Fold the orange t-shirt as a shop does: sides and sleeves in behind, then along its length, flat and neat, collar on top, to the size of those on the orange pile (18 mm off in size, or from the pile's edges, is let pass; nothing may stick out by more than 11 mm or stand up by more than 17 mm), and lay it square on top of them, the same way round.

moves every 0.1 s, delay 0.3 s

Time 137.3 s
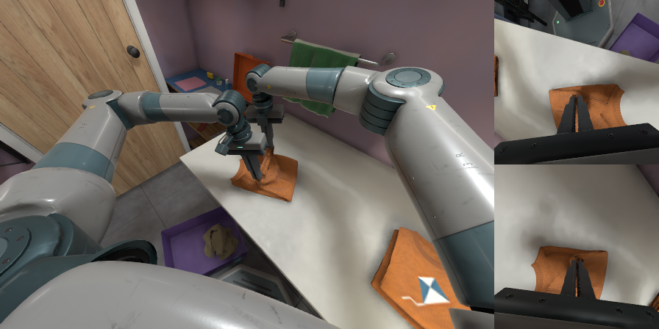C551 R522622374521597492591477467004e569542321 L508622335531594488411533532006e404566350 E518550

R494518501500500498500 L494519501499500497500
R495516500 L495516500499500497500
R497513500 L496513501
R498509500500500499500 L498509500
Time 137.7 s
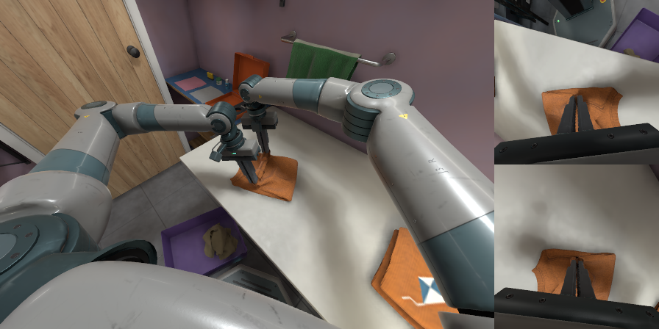C551 R519630375524597491591474468004e563547322 L505630336535593487413538532006e397571346 E518550

hold
R500501499
hold
hold
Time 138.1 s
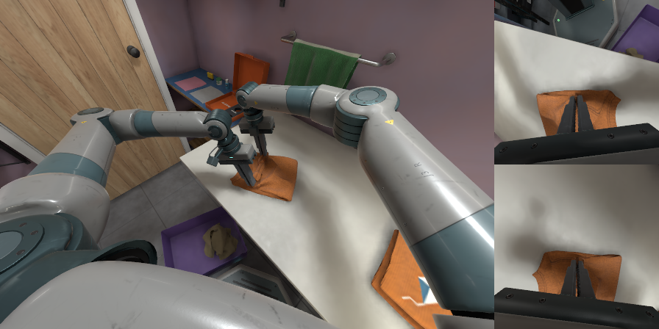C551 R518635376526596491591473468004e559551322 L504635337538592486414540531006e394574344 E518550

hold
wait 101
R500499499502500504510 L500499499502500505503
R500499499503500508507 L499499499504499510506
R499498500505500511500 L499499499506500515500
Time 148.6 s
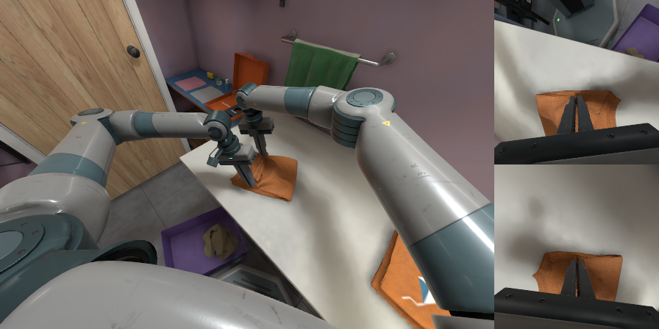C551 R518635376526596490590472467004e559551322 L504635337538592486414540531006e394575344 E518550

R499498499505500513505 L499499500507500519506
R497498500505500514500 L497498500508500521500
R495498500505500515509 L496498501508500522507
R495498501505500515500 L495497501508500522500e550481520
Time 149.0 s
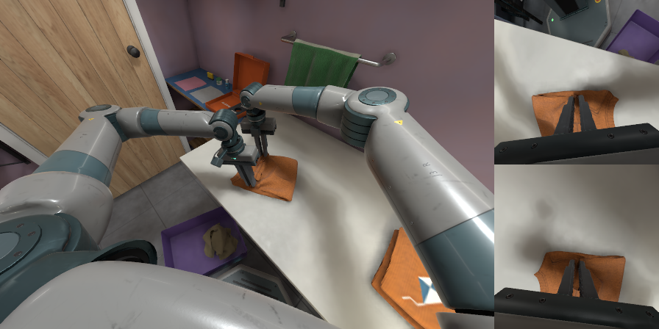C551 R518635376519598494592480467011e564551322 L504635337528595490410530532018e399573347 E518550

R494498501505500515508 L495497502508500520508
R494498501504500511500 L494497501506500515500
R494498501503500508508 L494497501504500510507
R494498501 L493497501
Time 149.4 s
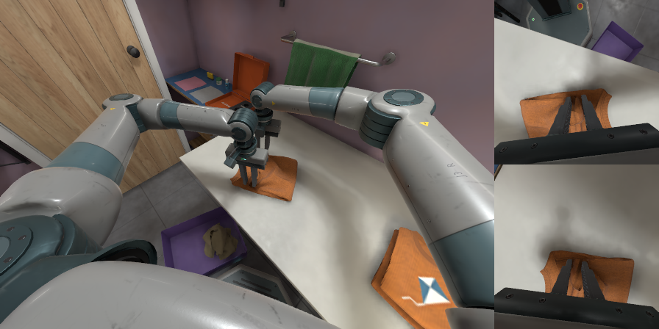C551 R516635376503600499594497466032e575551321 L502635337506600498406506534033e413569353 E518550

R493498501501500503500 L493498501501500503500
R494499501 L494499501
R493499501 L494500502
R493500502 L494500502
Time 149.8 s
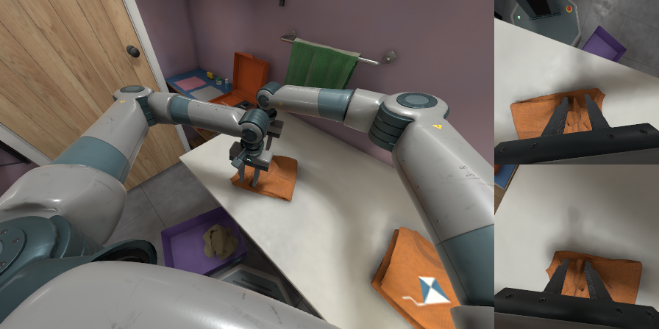C551 R514634377495600502594506466040e580552320 L500634338495600502406494534040e421564356 E518550

R492500502 L492500502
R491500502 L491500502
R491500502 L491500502
R491500502 L491500502
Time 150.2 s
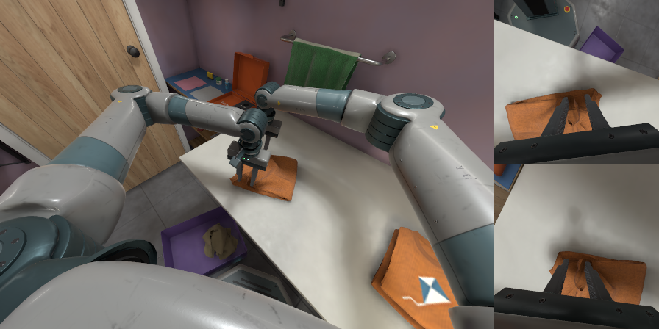C551 R512634378493600502594507466040e579552320 L498634339494600502406493534040e420564356 E518550

R491500502 L491501502
R490500502 L490501503
R489500503 L489501503
R489500503 L489500503
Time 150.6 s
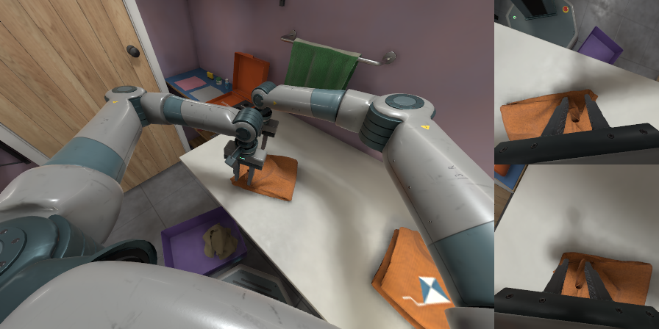C551 R509634379493600502594507466040e576553321 L495634340494600502406493534040e417564355 E518550

R489500503 L489500503
R489499503 L489500503
R490499503 L489500503
R489499503 L489499503
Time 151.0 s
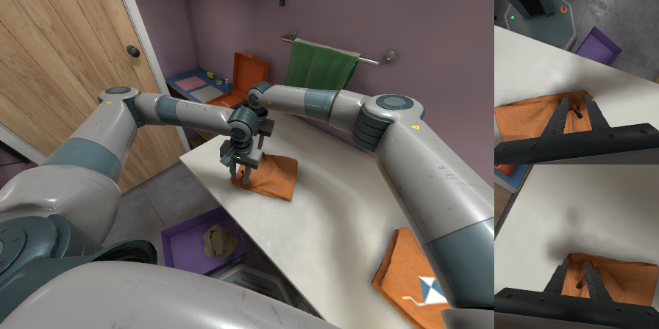C551 R505635380493600502594507466040e572554321 L492635341494600502406493534040e413564354 E518550

R490499503 L490499503
R490499502 L490499503
R491498502 L491499502
R491499502 L491499502
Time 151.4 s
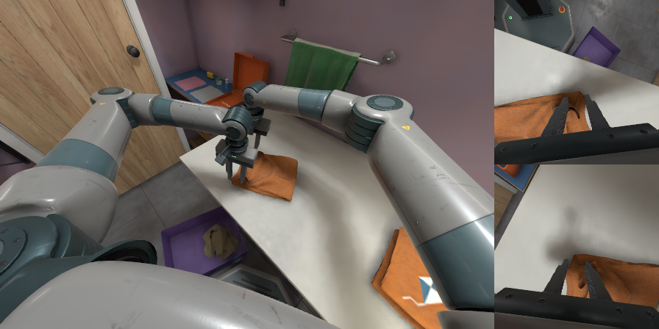C551 R502635381493600502594507466040e568554322 L488635342494600502406493534040e409564353 E518550

R492499502 L491499502
R492499502 L492499502
R492498501 L493499502
R494495501500500499500 L494496501500500499500
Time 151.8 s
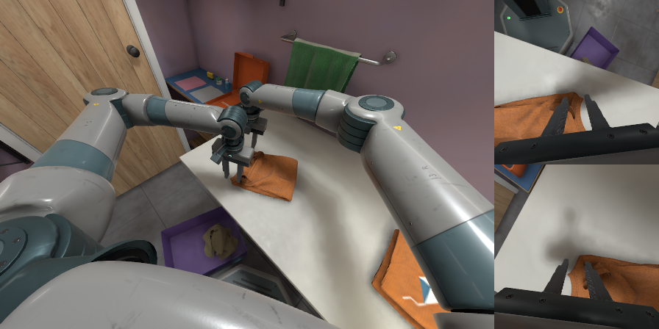C551 R499635383493600502594507466040e564554322 L485635344494600502406493534040e406564351 E518550

R496492500500500498500 L495492501
R497489500500500497500 L497489500499500498500
R497488500499500497500 L498488500499500497500
R497487500499500497500 L498487500499500497500
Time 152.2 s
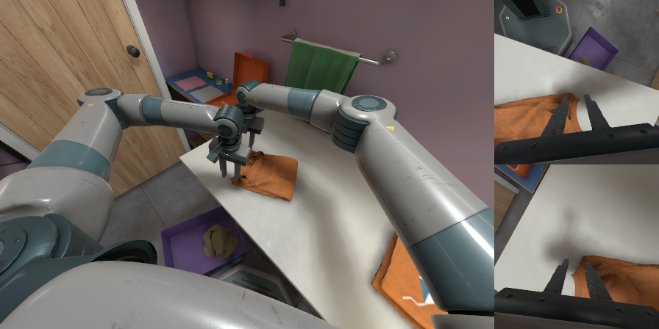C551 R496634383494600502594506466040e561555322 L482635344494600502406494534040e403564350 E518550

R498487500499500497500 L497487500499500497500
R498487500499500497500 L497487500499500497500
R498488499499500497500 L498488500499500497500
R499491499 L499491499
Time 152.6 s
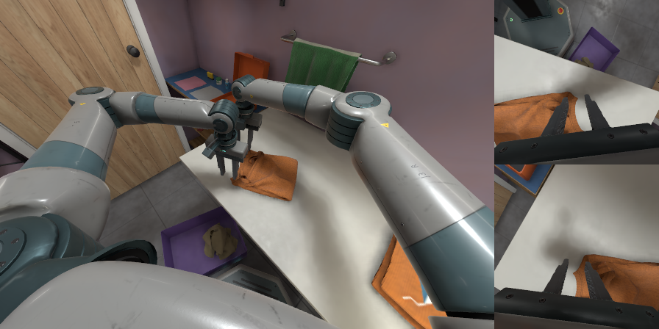C551 R495631384497600501594503466040e557553322 L481631345497600501406497534040e400562349 E518550

hold
hold
hold
L500499499
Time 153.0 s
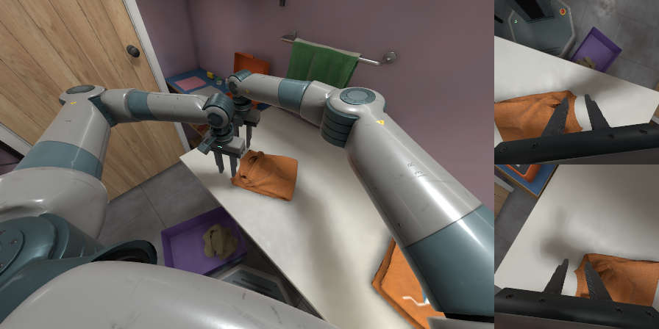C551 R494628384500600500594500466040e553551322 L481628345500600500406500534040e397560348 E518550

hold
hold
hold
L500499499
hold
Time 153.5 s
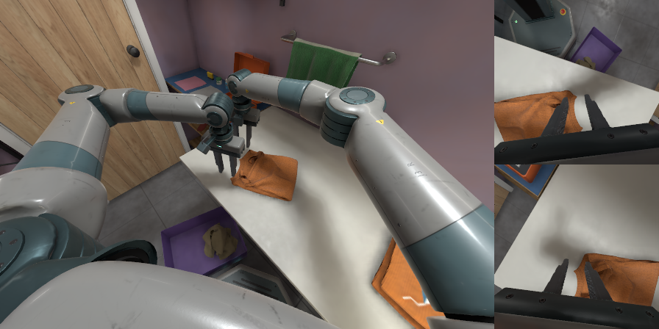C551 R494628384500600500594500466040e553550322 L481628345500600500406500534040e396560347 E518550

hold
R508498494 L504498499500503500503
R517497489500500500503 L507497499499507500507
R527495483 L511496499499511500500
R534495479 L513495498500512500503
R538494475 L514495498500513500500
R541494473 L514495499500514500503e514496506
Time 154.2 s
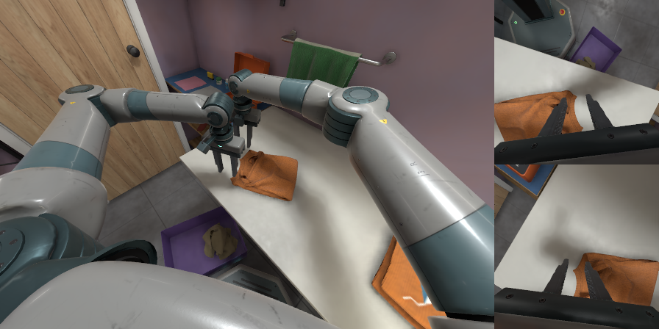C551 R496628383500600500594500466043e556550322 L481628345500600500407500536047e397560348 E518550

R545493470 L515495499500515500500e516494507
R548493469500500500504 L515494500500516500503e517494507
R551493467e559491485 L516495500501517500500
R553492466499500500504e558488482 L517494500501518500504
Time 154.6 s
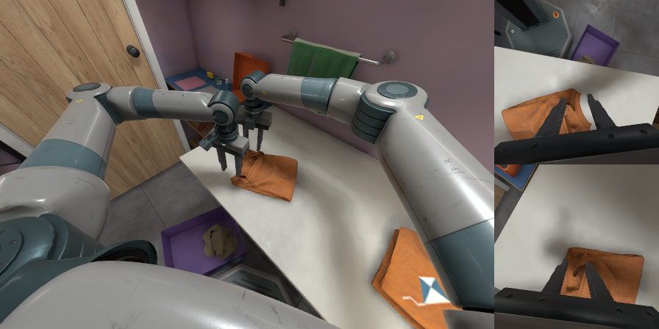C551 R507626376500600500594500466043e571547321 L485627345500600499413500549053e401560350 E518550

R554492465 L517495500500519500500
R553492465 L518495501500520500503
R553493466 L518495502500521500500
R551493467499501500504 L519495503500522500503
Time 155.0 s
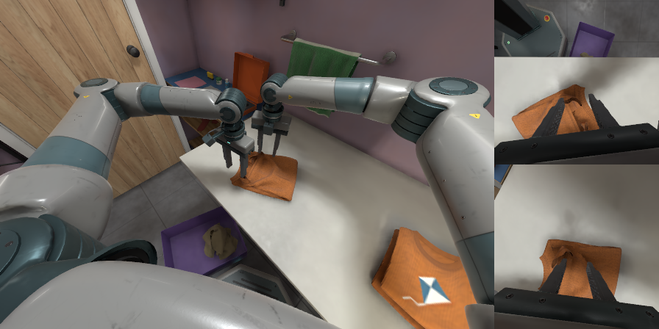C551 R522624367500600501594500466049e590543317 L490625345500600500423500564060e405558352 E518550

R549493468 L519496504500522500500
R547493469 L519497504500522500504
R543494472500500500500 L519497504501523500500
R539495474 L519498505501523500503
